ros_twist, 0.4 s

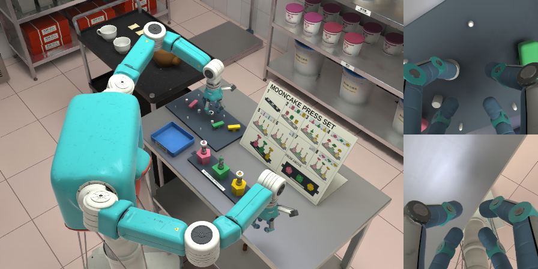R 547 -205 104, -1 0 -100, -93 -36 1, 27, tips 0 -20 123, 20 0 123, 0 20 123, -20 0 123. L 412 423 65, 0 0 -100, 80 -61 0, 40, tips 0 27 123, 27 0 123, 0 -27 123, -27 0 123. Base. Camera 319 -1009 1339, 2 71 -71, 100 -4 -1

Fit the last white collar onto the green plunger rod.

right_twist: {linear: {x: 0.000, y: 0.000, z: 0.000}, angular: {x: 0.00, y: 0.00, z: 0.00}}
right_gripper: {position: 0.027}
right_thumb: {thumb_x: 0.000, thumb_y: 0.000, thumb_z: 0.000}
right_index: {index_x: 0.000, index_y: 0.000, index_z: 0.000}
right_middle: {middle_x: 0.000, middle_y: 0.000, middle_z: 0.000}
right_ring: {ring_x: 0.000, ring_y: 0.000, ring_z: 0.000}
left_twist: {linear: {x: -0.013, y: 0.057, z: -0.014}, angular: {x: 0.00, y: 0.00, z: -0.03}}
left_gripper: {position: 0.040}
left_thumb: {thumb_x: 0.000, thumb_y: 0.000, thumb_z: 0.000}
left_index: {index_x: 0.000, index_y: 0.000, index_z: 0.000}
left_middle: {middle_x: 0.000, middle_y: 0.000, middle_z: 0.000}
left_ring: {ring_x: 0.000, ring_y: 0.000, ring_z: 0.000}
cmd_vel: {linear: {x: 0.000, y: 0.000}, angular: {z: 0.000}}
